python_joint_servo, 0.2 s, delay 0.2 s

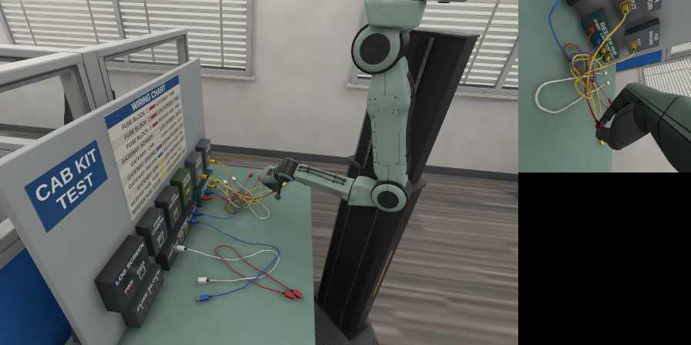R joints 65 -24 113 -38 -54 4, 104 -344 95, -54 -21 -82, 36 -93 0, 0, tips 20 43 148, 21 71 151, 9 54 76, -13 52 67. Torso joints 832. Base. Camera 738 468 816, -47 -70 -53, -84 54 4
arm.servo_j([1.137, -0.423, 1.972, -0.656, -0.947, 0.075])
arm.gripper.move(0.000)
arm.move_thumb(0.020, 0.043, 0.148)
arm.move_index(0.021, 0.071, 0.151)
arm.move_middle(0.009, 0.054, 0.076)
arm.move_ring(-0.013, 0.052, 0.067)
torso.move(0.832)
base.move(0.000, 0.000, 0.000)

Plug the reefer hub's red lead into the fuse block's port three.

arm.servo_j([1.304, -0.488, 2.033, -0.290, -0.728, -0.469])
arm.move_thumb(0.025, 0.080, 0.130)
arm.move_index(0.029, 0.031, 0.130)
